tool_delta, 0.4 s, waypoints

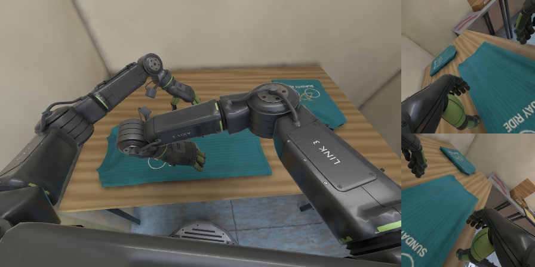R -46 499 243, 0 100 0, 98 0 20, 63, tips 15 8 124, 21 85 125, 4 86 125, -13 86 122, -28 89 109. L -57 502 466, 0 100 -1, -100 0 4, 63, tips 15 -8 124, 21 -86 125, 4 -86 125, -13 -86 121, -27 -88 109. Base. Head 6 54. Camera 627, 1 81 58, 100 -1 0

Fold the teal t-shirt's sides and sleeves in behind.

R501505500500500500499t500500500i500500500m500500500r500500500l500500500 L498495501499500500499t500500500i500500500m500500500r500500500l500500500 E500500
